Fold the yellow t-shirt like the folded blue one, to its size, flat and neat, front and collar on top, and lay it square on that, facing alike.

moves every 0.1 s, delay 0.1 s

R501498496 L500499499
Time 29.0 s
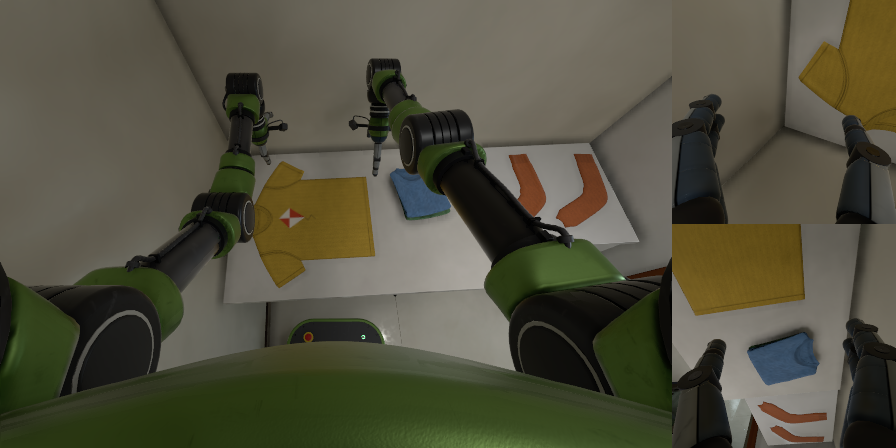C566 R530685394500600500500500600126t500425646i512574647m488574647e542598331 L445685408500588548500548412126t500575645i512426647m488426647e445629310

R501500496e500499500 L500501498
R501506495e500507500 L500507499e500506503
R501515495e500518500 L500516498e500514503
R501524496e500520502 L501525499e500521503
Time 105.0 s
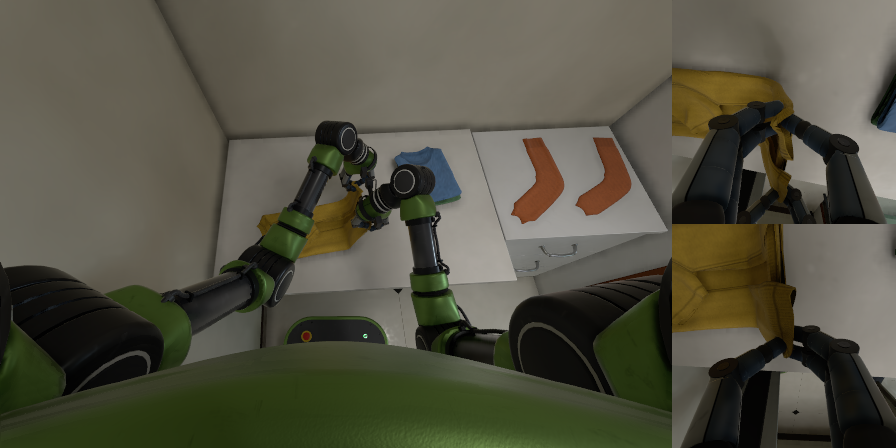C566 R525683331499600505598500520000t500495640i512508644m488507644e557653251 L517683364496600500598504520000t500505641i512491645m488492644e465644284

R461475490 L461476490500500499500
R459477490501500498500 L459477490500500499500
R458480490 L458480490
R458483489500500498500 L458483490500500499500
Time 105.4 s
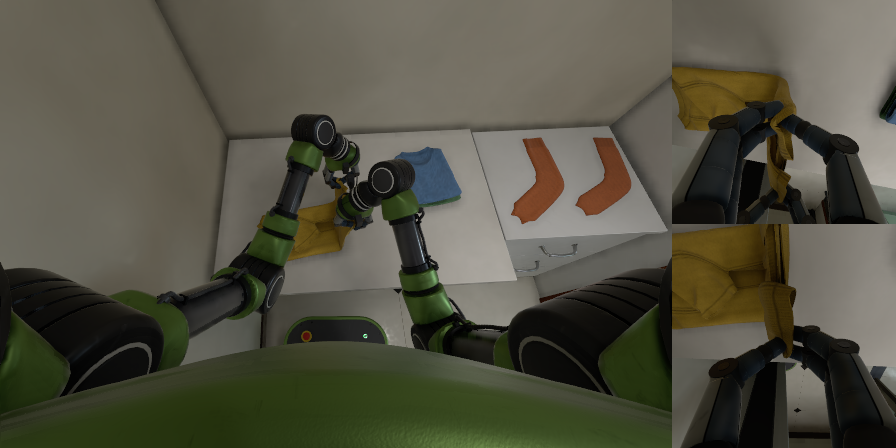C566 R512676329502600506598497520000t500495640i512508644m488507644e555652254 L505675362497600500598503520000t500505641i512491645m488492644e460646281

R458488490 L458489490
R458494489500500499500 L458494490500500499500
R458501489500500499500 L458502490
R458507489500500498500 L458507490500500499500
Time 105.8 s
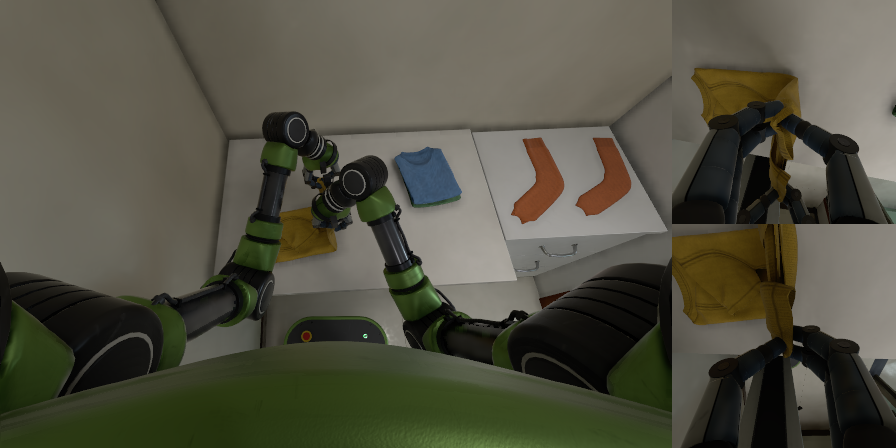C566 R499672326504600506598495520000t500495640i512508644m488507644e552652258 L491672359498600500598501520000t500505641i512491645m488492644e455648277

R458513489 L458513490
R458517490501500498500 L459517490500500499500
R460520490 L460520490500500499500
R462521490501499499500 L461522491
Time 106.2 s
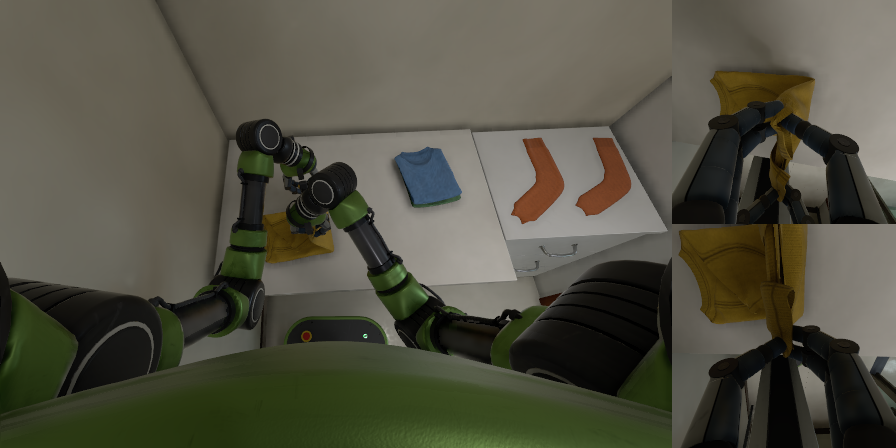C566 R486677323507600506598492520000t500495640i512508644m488507644e548651260 L478676357500600500598500520000t500505641i512491645m488492644e451650271

R464523491501499499500 L464524491500500499500
R465525491501500499500 L466526492
R467529491501500498500 L468528492500500499500
R469530492 L469530492501500499500
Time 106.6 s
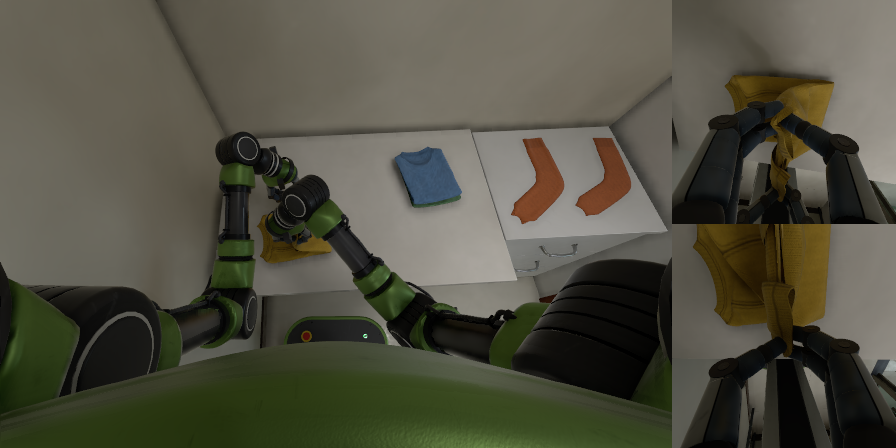C566 R474684321509599507597490520000t500495640i512508644m488507644e544650261 L466684354501600500598499520000t500505641i512491645m488492644e448651267

R471531492 L470532492
R473531492501500499500 L472532492
R475529493501500499500 L475529493500500499500
R478526494501500499500 L478526494
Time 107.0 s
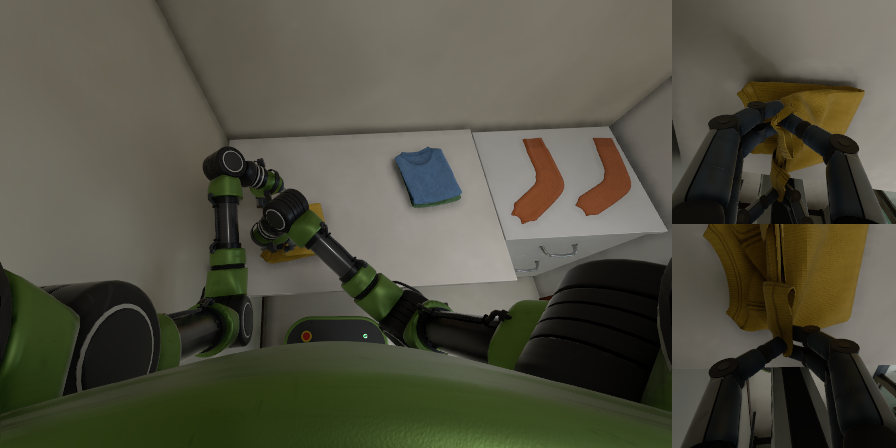C566 R464694319511599508597488520000t500495640i512508644m488507644e540649262 L457695352502600501598498520000t500505641i512491645m488492644e447652263

R481522495500500499500 L481522495
R484518495 L485518496
R488515496 L488515497501500500500
R492512496 L491511497
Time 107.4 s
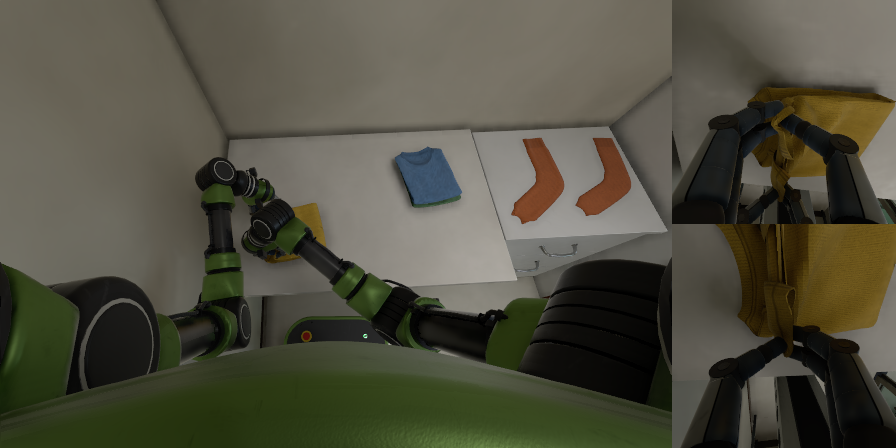C566 R459701318512599508597486520000t500496640i512508644m488507644e537649264 L451701351503600500598497520000t500505641i512491645m488493644e446652262

R495507498501500500500
hold
hold
hold
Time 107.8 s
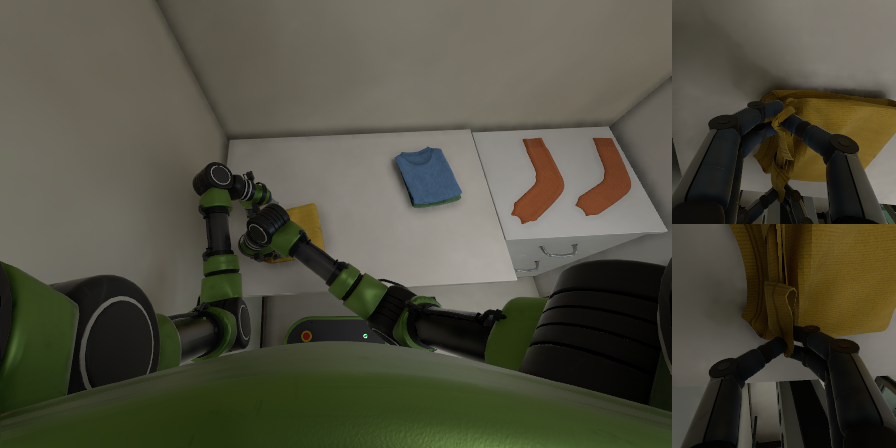C566 R456704317513599508597486520000t500496640i512508644m488507644e536648264 L449704350504600501598496520000t500505641i512491645m488493644e446652261

hold
hold
hold
R502499499 L502500500
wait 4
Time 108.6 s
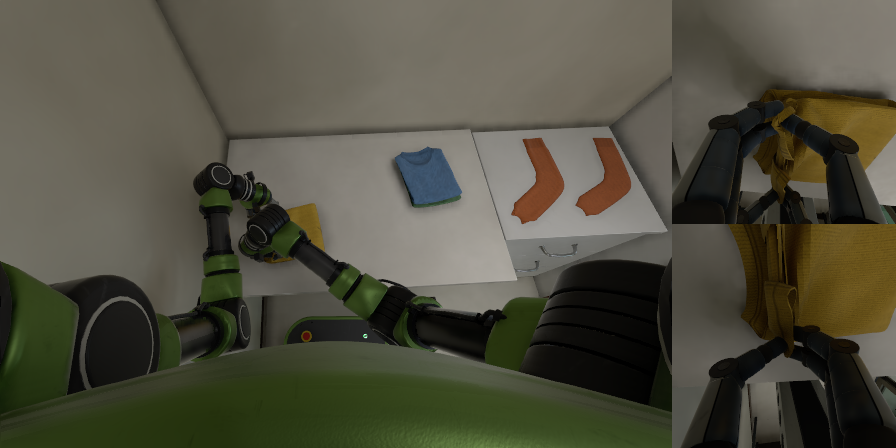C566 R457704317513599508597486520000t500496640i512508644m488507644e536648264 L449704351503600501598496520000t500505641i512491645m488493644e446652262

L501499499
R502499499
R504497499 L504496499
R506494500 L506493500
R510490501 L510489501
R514485502499500501500 L514485502
R518481503 L518481503
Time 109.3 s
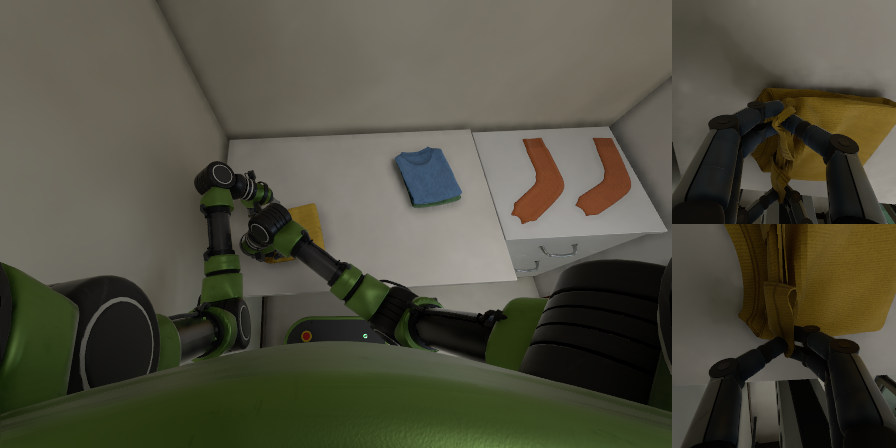C566 R458702317512599508597486520000t500496640i512508644m488507644e538649263 L451702351503600501598496520000t500505641i512491645m488493644e446652262

R522477503499500502500 L522477504
R525475504 L524474504
R526473504500500502500 L526473504
R527473505 L527472505499500501500
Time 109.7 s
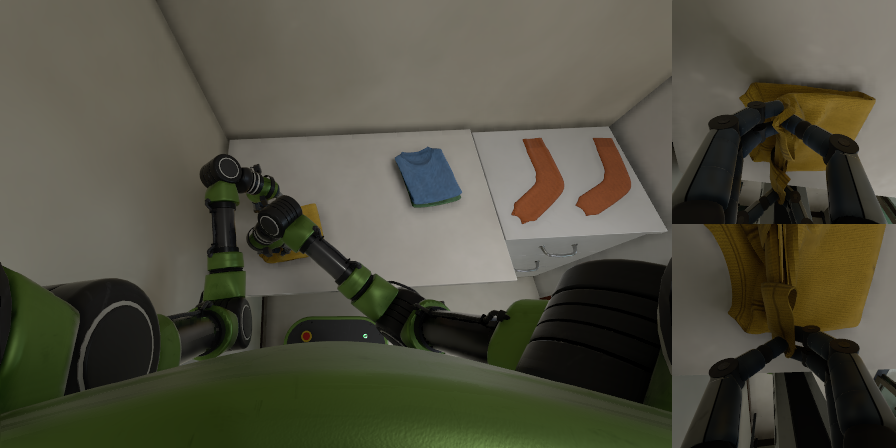C566 R465695319510599507597488520000t500495640i512508644m488507644e542650262 L458695352503600501598497520000t500504641i512491645m488493644e447652263

R527472505500500501500 L527472505
R528472505500500501500 L527472505
R528472505499500501500 L527472505
R527472505499500501500 L528471505
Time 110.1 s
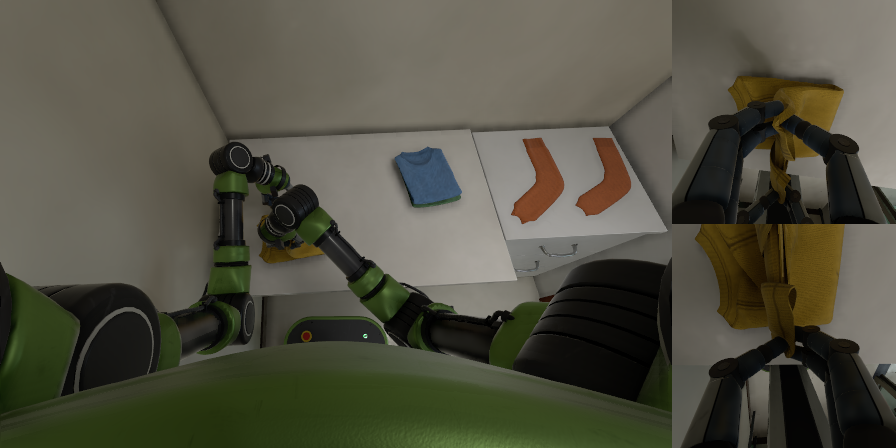C566 R473687320508599508597490520000t500495640i512508644m488507644e546651260 L466687354502600501598498520000t500504641i512491645m488493644e448651267

R527472505499500501500 L527471504
R527472505500500501500 L527471504500500500500
R527472504500500502500 L527471505
R528472504 L528471505500500501500
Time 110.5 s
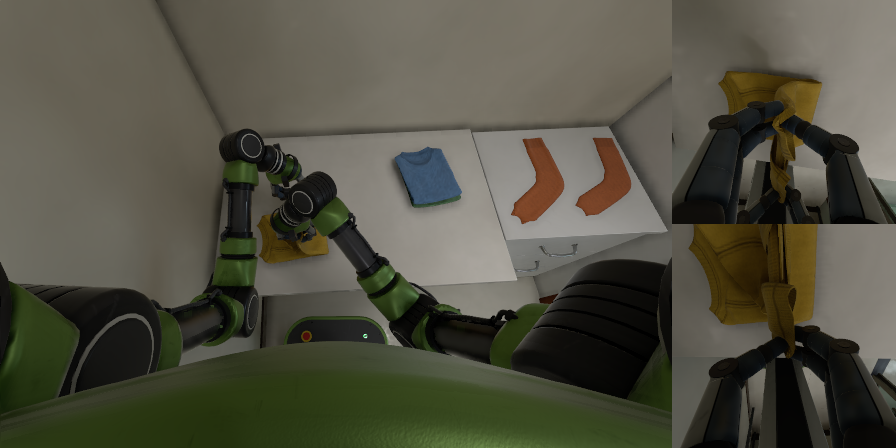C566 R482678322507600507598492520000t500495640i512508644m488507644e548651260 L474678356502600501598498520000t500504641i512491645m488493644e450650271

R528473505 L528472505
R529474505499500501500 L529474505
R529476506499500501500 L529476505
R530479506 L530479505
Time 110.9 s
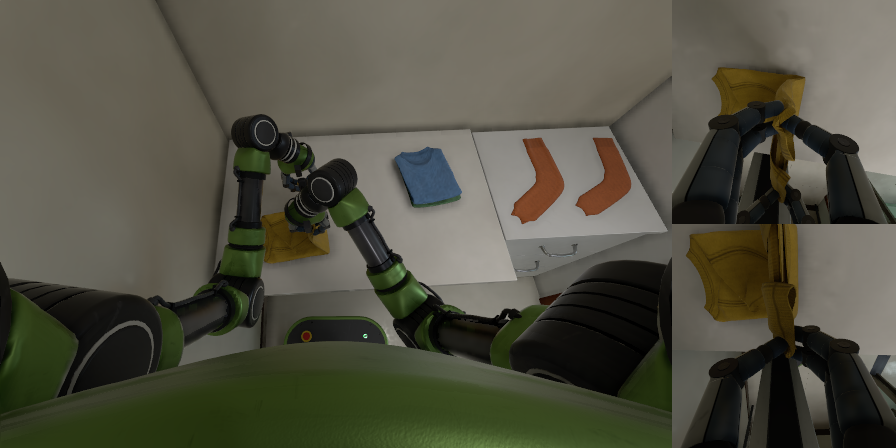C566 R491669324505600507598494520000t500495640i512508644m488507644e549651260 L483669357501600500598499520000t500504641i512491645m488493644e453648276

R531483506500500501500 L531482506500500500500
R528491505500500501500 L528490505
R524499504500500501500 L524498504
R518505502 L518505502
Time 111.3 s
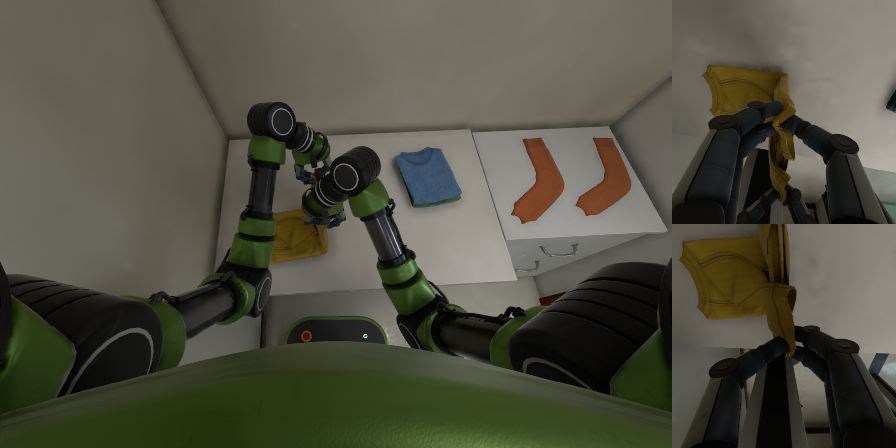C566 R500664326503600506598496520000t500495640i512508644m488507644e552652260 L493664359501600500598499520000t500504641i512491645m488493644e457646281

R513508501 L513508502
L508506501
R503504500500500500500
hold
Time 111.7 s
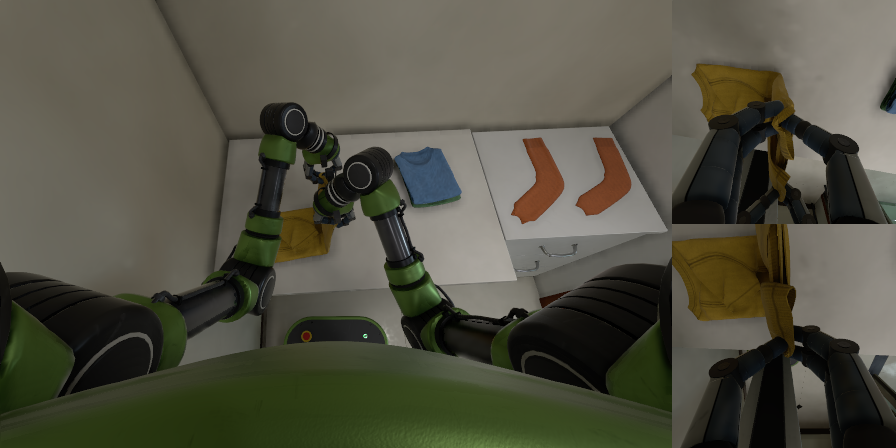C566 R504666327503600506598496520000t500495640i512508644m488507644e553652259 L496666360501600500598499520000t500504641i512491645m488493644e457646281

L500500499
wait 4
L499500499
hold
hold
hold
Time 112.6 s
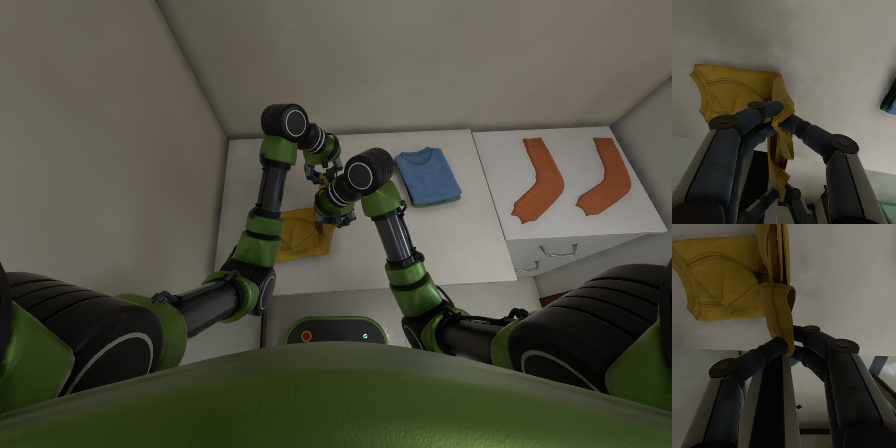C566 R504667327503600506598496520000t500495640i512508644m488507644e553652258 L496667360501600500598499520000t500504641i512491645m488493644e457646281

hold
R497501498 L497501499
R494503497 L494502498
R490505497 L490505497
R487508496 L487508496
R483511495500500499500 L483511495
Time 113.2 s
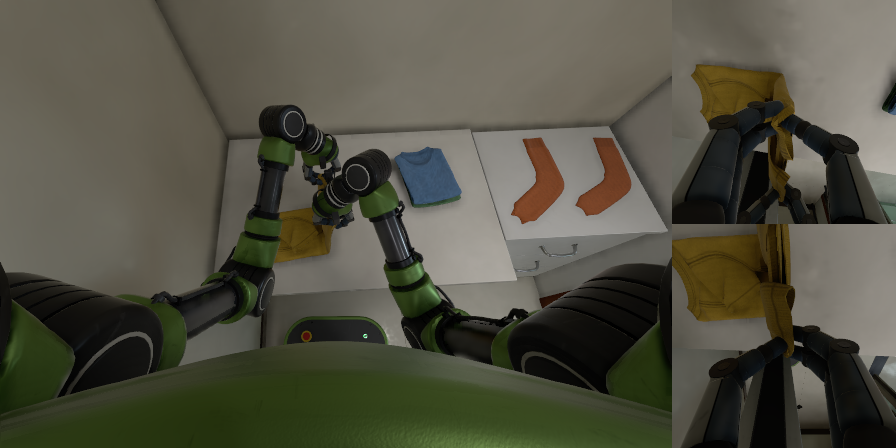C566 R502668326503600506598496520000t500495640i512508644m488507644e552652258 L494668360501600500598499520000t500504641i512491645m488493644e456647279

R480514494 L480513494
R477516494 L477515494
R475517494501500499500 L476517494500500499500
R474518494 L475519494
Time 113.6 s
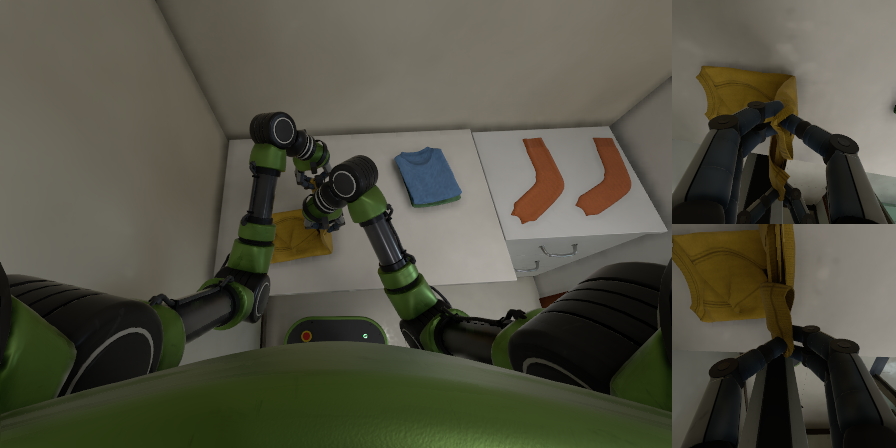C566 R496673325504600506598495520000t500495640i512508644m488507644e551652258 L488672358501600500598499520000t500504641i512491645m488493644e454648275

R474519493501500499500 L475520494
R475520493 L475521493
R476521493500500499500 L476521493501500499500
R476521493500500499500 L476522494
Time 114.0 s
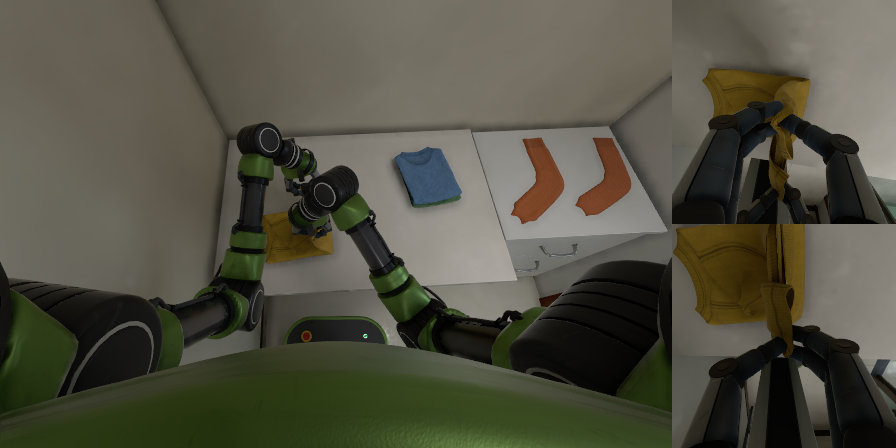C566 R488679323505600506598493520000t500495640i512508644m488507644e550652258 L480679357502600500598498520000t500504641i512491645m488493644e451650271

R476522493 L476522494
R477522494501500499500 L476522494
R477523494 L477522494
R477523494501500499500 L477522494
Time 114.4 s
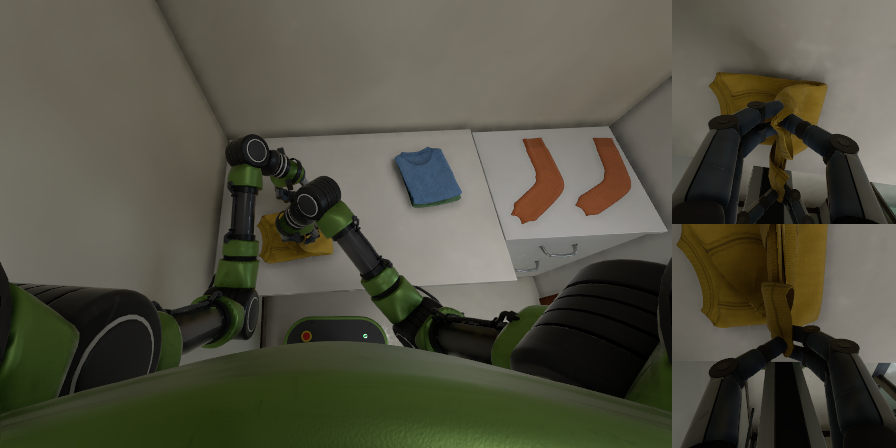C566 R480686322507600507598492520000t500495640i512508644m488507644e548651259 L472686355503600501598497520000t500504641i512491645m488493644e449651267

R477523493 L477523494500500499500
R477522494500500499500 L477523494
R477522493500500499500 L477523494
R477522494 L477522494
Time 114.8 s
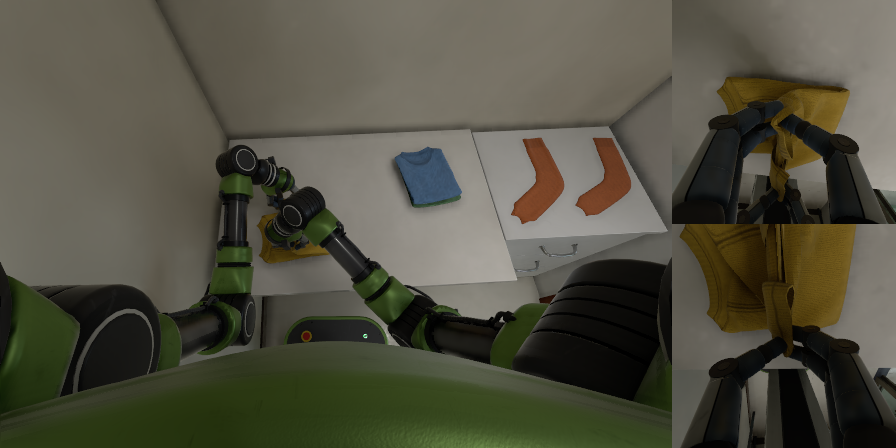C566 R472694320509599507597490520000t500496640i512508644m488507644e545651260 L465694354504600501598496520000t500504641i512491645m488493644e448651264

R477522494501500499500 L477522494
R478521494 L478521494501500499500
R480520493 L479520494
R482517494 L482517495
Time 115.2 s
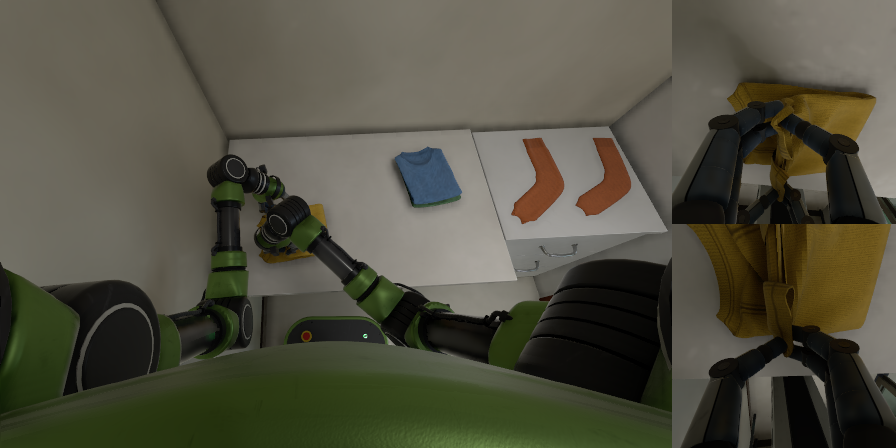C566 R465701319510599507597489520000t500496640i512508644m488507644e541650262 L458701352505600501598495520000t500504641i512491645m488493644e447652262

R485514495500500500500 L484514496
R488512496 L488511497
R492509497500500499500 L491508497
R495505498 L495505498
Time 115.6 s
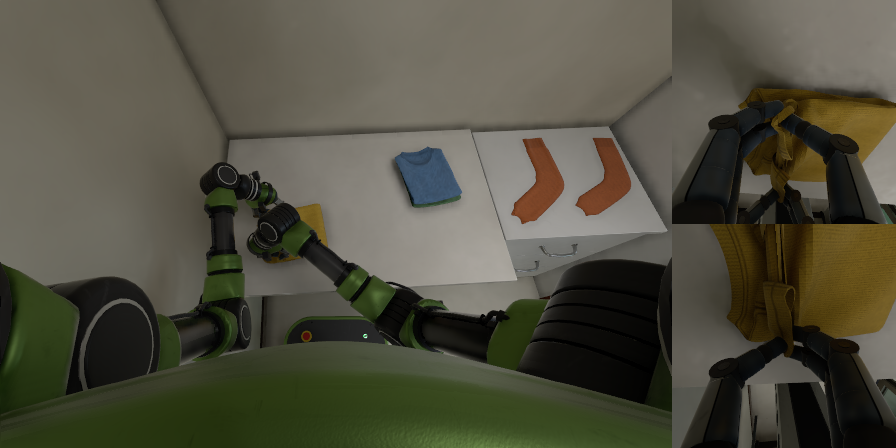C566 R460706318511599507597488520000t500496640i512508644m488507644e539649263 L453705351505600501598495520000t500504641i512491645m488493644e446652262

hold
hold
hold
hold
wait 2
